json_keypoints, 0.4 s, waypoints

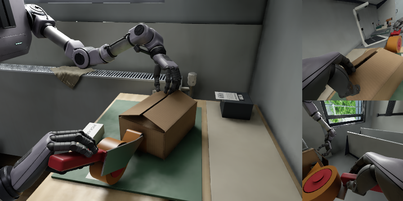R 637 -371 884, 79 51 -35, 7 49 87, 16, tips 15 30 124, 22 60 125, 5 60 125, -12 60 121, -30 58 109. L 719 33 879, 0 -34 -94, -79 58 -22, 39, tips 15 -21 124, 23 -72 125, 5 -78 127, -13 -75 123, -34 -76 109. Base. Camera 853 -680 1182, -22 87 -44, 97 24 0
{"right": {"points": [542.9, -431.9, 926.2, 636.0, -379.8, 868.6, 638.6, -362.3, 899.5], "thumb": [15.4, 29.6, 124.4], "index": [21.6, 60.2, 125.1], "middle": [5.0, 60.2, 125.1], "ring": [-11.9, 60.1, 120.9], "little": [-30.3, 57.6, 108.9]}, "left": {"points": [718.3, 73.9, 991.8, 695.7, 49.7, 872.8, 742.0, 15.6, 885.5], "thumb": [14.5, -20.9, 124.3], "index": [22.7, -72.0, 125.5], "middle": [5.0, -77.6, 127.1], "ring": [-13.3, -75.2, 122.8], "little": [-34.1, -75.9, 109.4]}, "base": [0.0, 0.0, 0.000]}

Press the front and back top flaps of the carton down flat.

{"right": {"points": [548.7, -440.2, 926.4, 641.3, -382.1, 876.0, 642.5, -371.8, 894.3], "thumb": [21.4, 68.6, 105.4], "index": [19.6, 39.2, 115.7], "middle": [5.0, 47.2, 119.2], "ring": [-11.9, 55.1, 118.9], "little": [-29.2, 57.2, 108.5]}, "left": {"points": [693.7, 71.5, 985.0, 674.4, 42.9, 868.0, 709.5, 16.8, 877.1], "index": [22.6, -71.9, 125.9], "middle": [5.0, -68.6, 123.8], "ring": [-14.4, -84.5, 122.8], "little": [-33.3, -70.0, 109.4]}, "base": [0.2, 0.1, 0.000]}
